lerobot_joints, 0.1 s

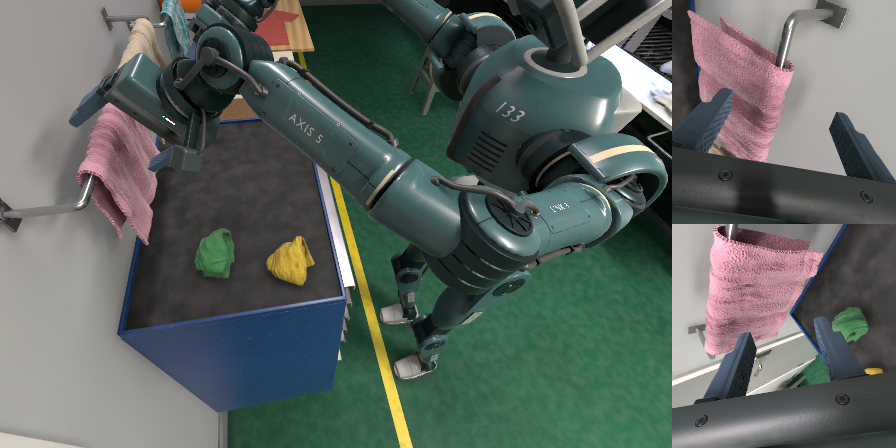R joints 121 36 -109 84 -82 46 94, 640 -124 1300, 67 37 -65, -39 -56 -73, 55. L joints 110 22 -88 67 72 -59 -44, 704 89 1347, 80 -21 -56, 58 2 82, 90. Torso joints 502. Base. Camera 506 489 1639, -14 -60 -79, -98 18 4
{"right_j1.pos": 121.4, "right_j2.pos": 36.4, "right_j3.pos": -108.5, "right_j4.pos": 84.3, "right_j5.pos": -81.8, "right_j6.pos": 46.3, "right_j7.pos": 94.1, "right_grip.pos": 50, "left_j1.pos": 109.7, "left_j2.pos": 22.4, "left_j3.pos": -87.7, "left_j4.pos": 67.1, "left_j5.pos": 72.1, "left_j6.pos": -58.9, "left_j7.pos": -43.7, "left_grip.pos": 82, "t1.pos": 501.8, "forward.pos": 0.0, "left.pos": 0.0, "turn_left.pos": 0.0}

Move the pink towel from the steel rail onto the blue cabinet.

{"right_j1.pos": 122.0, "right_j2.pos": 35.1, "right_j3.pos": -109.3, "right_j4.pos": 82.2, "right_j5.pos": -84.3, "right_j6.pos": 44.7, "right_j7.pos": 104.0, "right_grip.pos": 50, "left_j1.pos": 109.7, "left_j2.pos": 22.4, "left_j3.pos": -87.7, "left_j4.pos": 67.1, "left_j5.pos": 72.1, "left_j6.pos": -58.9, "left_j7.pos": -43.6, "left_grip.pos": 82, "t1.pos": 501.8, "forward.pos": -0.1, "left.pos": -0.2, "turn_left.pos": 0.0}
